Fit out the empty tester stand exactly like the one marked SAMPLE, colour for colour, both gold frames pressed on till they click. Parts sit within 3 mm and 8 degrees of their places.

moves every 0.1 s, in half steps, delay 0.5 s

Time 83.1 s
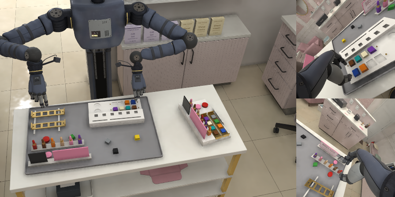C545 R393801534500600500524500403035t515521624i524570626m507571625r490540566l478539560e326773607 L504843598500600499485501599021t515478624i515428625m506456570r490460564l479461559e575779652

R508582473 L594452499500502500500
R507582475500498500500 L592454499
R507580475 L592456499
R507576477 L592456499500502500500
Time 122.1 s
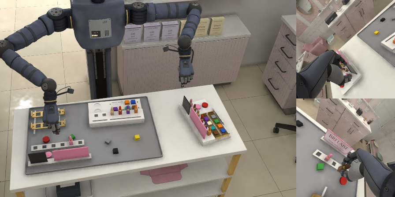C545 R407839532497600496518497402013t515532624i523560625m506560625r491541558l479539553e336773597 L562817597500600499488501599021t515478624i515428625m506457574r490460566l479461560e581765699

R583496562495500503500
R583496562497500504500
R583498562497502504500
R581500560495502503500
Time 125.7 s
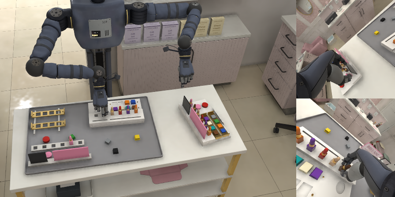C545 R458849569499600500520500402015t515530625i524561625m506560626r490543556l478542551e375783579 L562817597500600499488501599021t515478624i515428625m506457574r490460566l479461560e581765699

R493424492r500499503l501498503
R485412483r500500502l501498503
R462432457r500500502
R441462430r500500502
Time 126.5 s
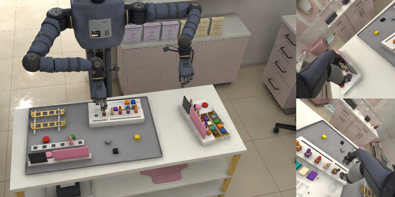C545 R456830566499600499520499402032t515523624i524570625m507571626r490541561l479538557e369771579 L562817597500600499488501599021t515478624i515428625m506457574r490460566l479461560e581764699

R430518416
R429526418r500499501
R434542423
R443556433498500498500
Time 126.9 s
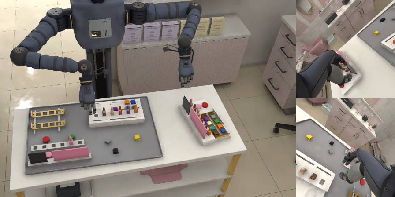C545 R440828549499600500520500402032t515523624i524570625m506571626r490541564l479538559e354769584 L561817597500600499488501599021t515478624i515428625m506456574r490460566l479461560e581765699

R465570460
R487574485
R498560498
R500538500
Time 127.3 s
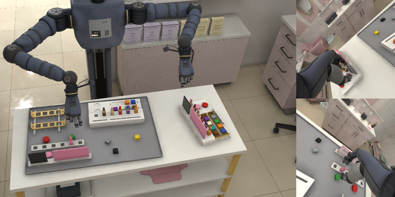C545 R425832531499600500521500402032t515523624i524570625m506571626r490540566l478539560e347770588 L562817597500600499488501599021t515478624i515428625m506457574r490460566l479461560e581765699

R502518502
R502506502
hold
hold
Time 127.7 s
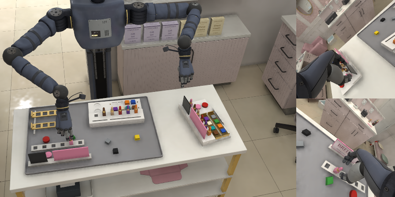C545 R419847523500600500521500402032t515523624i524570625m506571626r490540566l478539560e347777589 L562817597500600499488501599021t515478624i515428625m506457574r490460566l479461560e581765699

hold
R500514500502502498500t500505500i500497500m500495499
R500526500504502499500i500496500m500494499
R502524500t500505500i500496500m500494500
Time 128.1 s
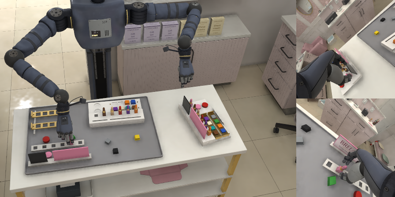C545 R419850523500600500521500402032t515523624i524570625m506571626r490540566l478539560e348778589 L562817597500600499488501599021t515478624i515428625m506456574r490460566l479461560e581765699

R500512500t500505500i500496500m500495500
R500506500t500504500i500496500m500495500
Rt500504500i500496500m500495500
R500500500500500498500t501500500i500496500m500495500
R500498500i500495500m500501500
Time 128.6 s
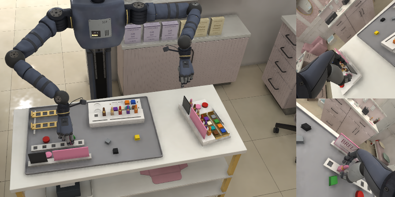C545 R419854524500600502520502402024t515528624i524567625m506566625r490540566l478539560e349780588 L562817597500600499488501599021t515478624i515428625m506456574r490460566l479461560e581765699

R500492500t500505499i499499500m500498499
R500484502t500512497i499498499m500497498r500501498l501500498
R500472502t501517495i499496498m499493497r500500497
R500460502i499494498m499492497r500500497l501500497
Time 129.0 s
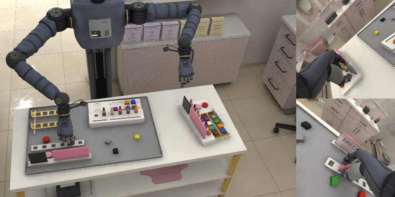C545 R419855523500600501520501402016t515531625i524562625m507561626r490540566l478539560e349780588 L562817597500600499488501599021t515478624i515428625m506457574r490460566l479461560e581764699

R505448507500500502500i499493498r500500497
R514446521498500502500r500500497l501500497
R531456547495502503500r500500497
R544470573495502505500r500500497l500500498
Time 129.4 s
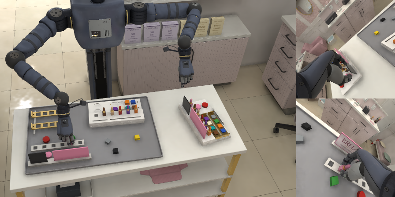C545 R419853524501600502520502402014t515532624i524562626m507561625r490540565l479539559e348779589 L562817597500600499488501599021t515478624i515428625m506457574r490460566l479461560e581765699

R552480582493502505500r500500497l500500498
R554486585493502505500e530500484
R556492585495502505500r500501498l500501498e537500479
R554492585494502507500
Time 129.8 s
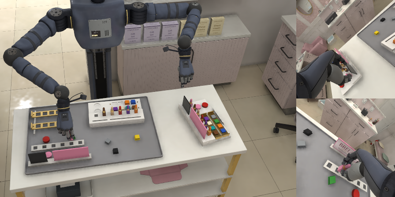C545 R421842527500600500520500402013t515533624i524562625m506560625r490540561l479539555e347775589 L562817597500600499488501599021t515478624i515428625m506456574r490460566l479461560e581765699

R552496584494502507500
R550498582495502505500r499501499l500501499
R546502573495502505500
R537506559495502503500
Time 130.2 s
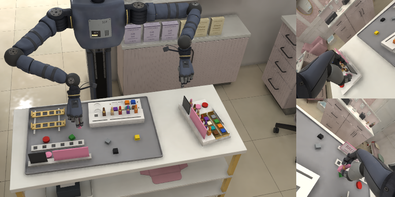C545 R432838544497600495518495402013t515533624i524561625m506560625r491540558l479539553e352775586 L562817597500600499488501599021t515478624i515428625m506457574r490460566l479461560e581765699

R523514535498502502500r500502499l500501500
R509518516
R501512504
hold
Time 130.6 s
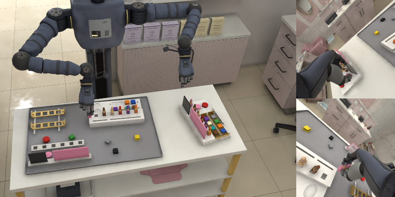C545 R443837562493599490517492402013t515533624i524561625m506560625r490541557l479541551e364778581 L562817597500600499488501599021t515478624i515428625m506457574r490460566l479461560e581765699

hold
hold
R500518500498492500500
R500536500496486499500
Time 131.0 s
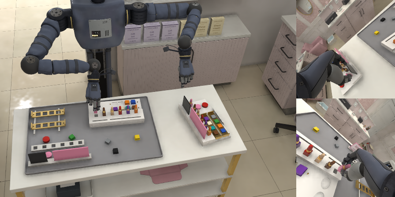C545 R447840568491599488516490402013t515533624i524561625m506560625r490543556l478542551e370781580 L562817597500600499488501599021t515478624i515428625m506456574r490460566l479461560e581765699

R498532500498488500500
R500518502
R502506502
R503502505t500514496
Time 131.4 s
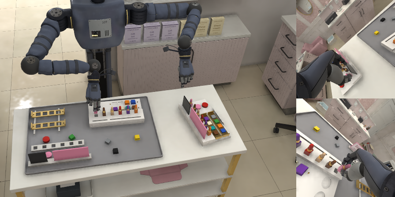C545 R448841568492599488518490402013t515533624i524561625m506560625r490543556l478542551e369781580 L562817597500600499488501599021t515478624i515428625m506457574r490460566l479461560e581765699

R500504500508500493500
R495510493517500487500
R490514490517500487500
R491516492512500490500
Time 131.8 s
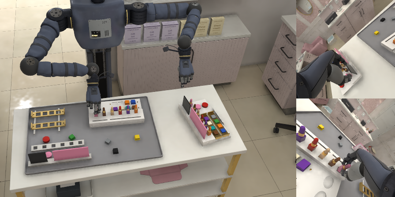C545 R448846569493599487523489403013t515533624i524561625m506560625r490543556l478542551e368783581 L562817597500600499488501599021t515478624i515428625m506457574r490460566l479461560e581765699

R496510497507500495500
hold
hold
hold
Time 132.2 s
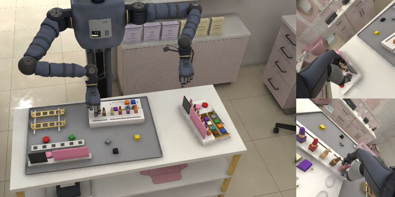C545 R447848568499600495523496403013t514533624i524561625m506560625r490543556l478542551e363783583 L562817597500600499488501599021t515478624i515428625m506457574r490460566l479461560e581765699

Rt501510497i499495498m500494497
Rt500503499i500498499m500498499
Rt500499500i500501500m500501500
R500498500t500498500i500502500m500502500
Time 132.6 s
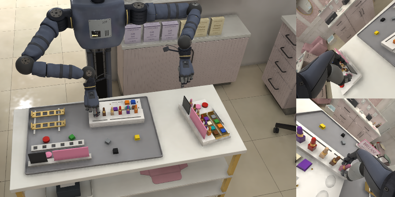C545 R447849568501600499523498403013t514533624i524561625m506560626r490543556l478542551e362783583 L562817597500600499488501599021t515478624i515428625m506457574r490460566l479461560e581765699

R500490500t500497500i500504500m500503500
R500478500t500496500i500504500m500504500
R500460500t500497500m500504500r500499502l500499501
R500444500i500501500r500498504l501498503
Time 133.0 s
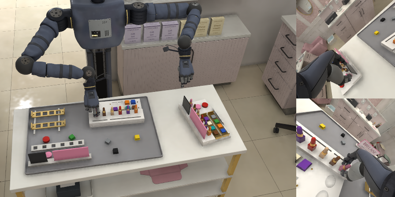C545 R447849568501600498523498403015t514531624i524562625m506561626r490543556l478542551e362783583 L562817597500600499488501599021t515478624i515428625m506457574r490460566l479461560e581765699

R497422493t501500500r500499503l501498506
R494412480r500499506l500500504
R482432447l500500502
R471462414r500500504l500500502
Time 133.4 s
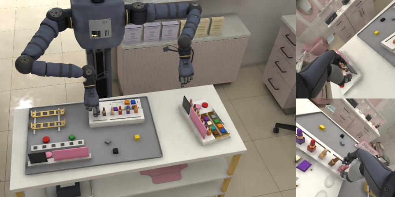C545 R447845568501600498523498403023t514527625i524566625m506566626r490543556l478542551e361781583 L562817597500600499488501599021t515478624i515428625m506457574r490460566l479461560e581765699

R464488397502502500500r500500502
R463502394r500500502l500500502
R463510394500502500500
R463512394
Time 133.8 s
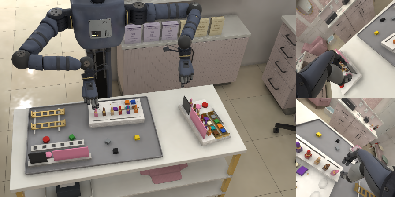C545 R445829562501600498523498403024t515527624i524566625m506567625r490541563l478540556e358772583 L562817597500600499488501599021t515478624i515428625m506457574r490460566l479461560e581765699

R463516394500502500500l501499501
R465518395
R465520395498502502500
R464522399498502502500
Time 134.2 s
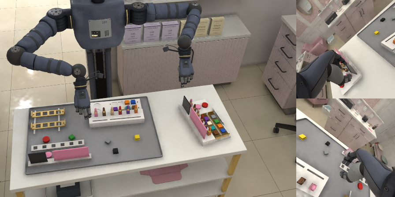C545 R437828540500600500522500402024t515527624i524566625m506567625r490541565l478540559e353770585 L562817597500600499488501599021t515478624i515428625m506457574r490460566l479461560e581765699

R470524410
R475524425500502500500
R484526452
R492526478
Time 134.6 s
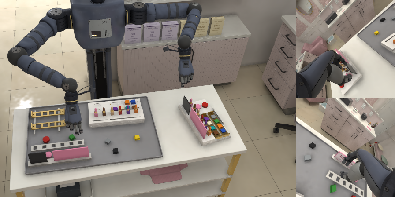C545 R429832517500600500520500402024t515527624i524566625m506567625r490541566l479539560e356771584 L562817597500600499488501599021t515478624i515428625m506456574r490460566l479461560e581765699

R499516494
hold
hold
hold
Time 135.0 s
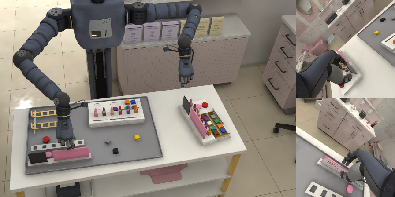C545 R424837501500600501519501402024t515527624i524566625m506567625r490541566l479539560e362774581 L562817597500600499488501599021t515478624i515428625m506457574r490460566l479461560e581765699

R500522502498502500500t500505500i500496500m500495500
R500540502
R502536502t500505500i500495500m500494500
R500518498t500505500i500495500m500494500
R502508500t500505500i500495500m500494500
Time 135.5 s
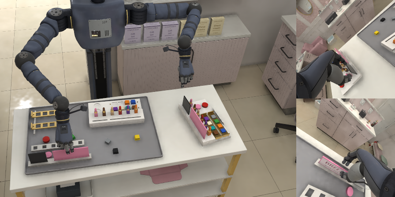C545 R424839500500600500519500402024t515527624i524566625m506567625r490541566l479539560e363775581 L562817597500600499488501599021t515478624i515428625m506457574r490460566l479461560e581765699

Rt500505500i500495500m500494500
Rt500505500i500495500m500494500
Rt500505500i500495500m500495500
Rt500500499i500495500m500499499
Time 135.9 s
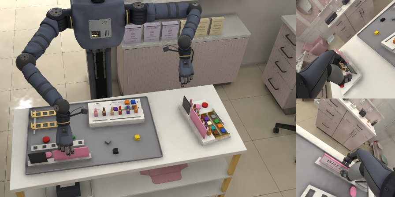C545 R424845500500600499518499402013t515532625i524561625m506561626r490541566l479539560e364778581 L562817597500600499488501599021t515478624i515428625m506457574r490460566l479461560e581765699

Rt500505498i499499499m500497498
Rt501510496i499498498m499495497r500500498l500500498
Rr500500497
Rl501500497
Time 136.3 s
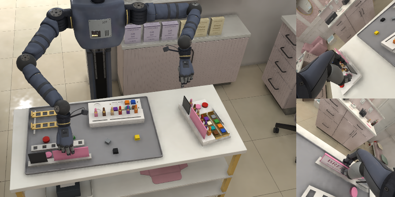C545 R424845500500600499518499402003t515537625i524555626m506554626r490541566l479539560e364778581 L562817597500600499488501599021t515478624i515428625m506457574r490460566l479461560e581765699

R500498500t501508498m500495498r500500497
R500490500r500500497l501500498
R500482500l500500498
R500470500r500500497l500500498
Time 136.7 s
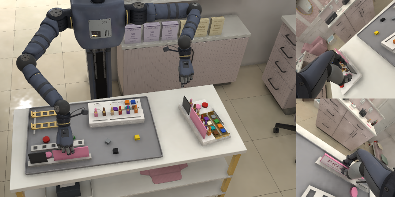C545 R424846500500600499518499402001t515538624i524554625m506554626r490541565l479539558e364778581 L562817597500600499488501599021t515478624i515428625m506456574r490460566l479461560e581765699

R502460502
R512452513498500500500r499501498l500501498
R526454530
R547466551498502502500
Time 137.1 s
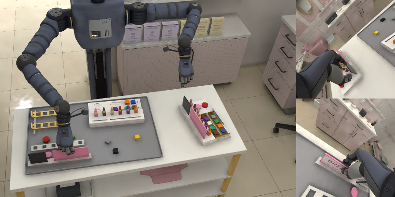C545 R424844500500600499518499402001t515538624i524554625m506554626r490541561l479539556e364778581 L562817597500600499488501599021t515478624i515428625m506457574r490460566l479461560e581765699

R566478567498504502500t500508498r500501499l500501499
R575488573500504502500
R575490573500502502500
R572492574498502502500
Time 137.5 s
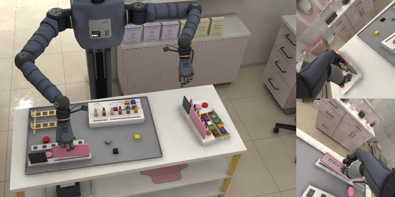C545 R426836502500600498518499402001t516538624i524555625m506554626r490541558l479540553e362773581 L562817597500600499488501599021t515478624i515428625m506457574r490460566l479461560e581765699

R572494574498502502500
R572494574500502502500
R574494575500504502500
R574496575497504504500
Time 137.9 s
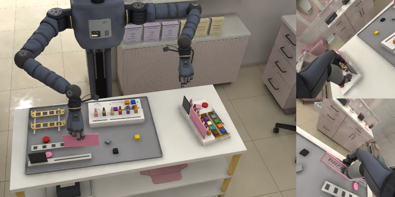C545 R439832516499600497516497401001t515538625i524555625m506554626r490542557l478541552e366772580 L562817597500600499488501599021t515478624i515428625m506457574r490460566l479461560e581765699

R574496575
R572496574498502502500
R572496574498502502500
R572498574500502502500
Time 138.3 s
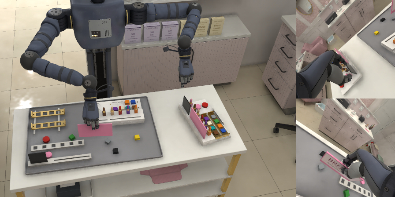C545 R455830532498600495514496401001t515538625i524555625m506554626r490542557l478541552e376772578 L562817597500600499488501599021t515478624i515428625m506456574r490460566l479461560e581765699

R571500572500502502500
R562504564498502502500
R550508553498502502500
R532512533
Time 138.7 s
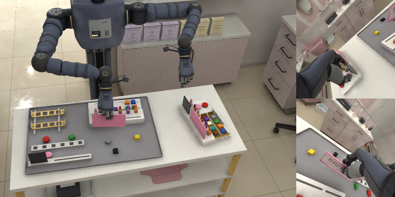C545 R471829548496600493512494401001t515538625i524555625m506554626r490542557l478541552e391773576 L562817597500600499488501599021t515478624i515428625m506457574r490460566l479461560e581765699

R513514515
R503510505
R500504500
hold
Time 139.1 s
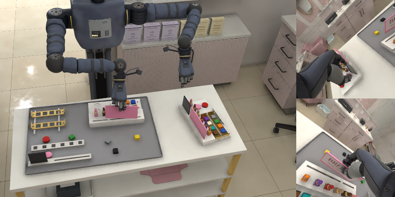C545 R485830562495600492511492401001t515538625i524555625m506554626r490542557l478541552e407774578 L562817597500600499488501599021t515478624i515428625m506456574r490460566l479461560e581765699

hold
R500504502499486506500
R499508504500474510500
R497508504501482506500
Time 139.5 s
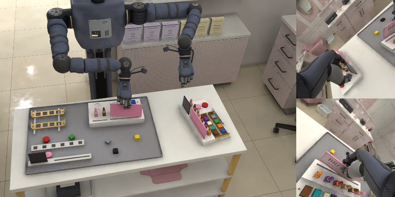C545 R488832565494600492510492401001t515538625i524555625m506554626r490542557l478541552e409775579 L562817597500600499488501599021t515478624i515428625m506456574r490460566l479461560e581765699

R498508502500494502500
R500508502
R502506502
R502504502
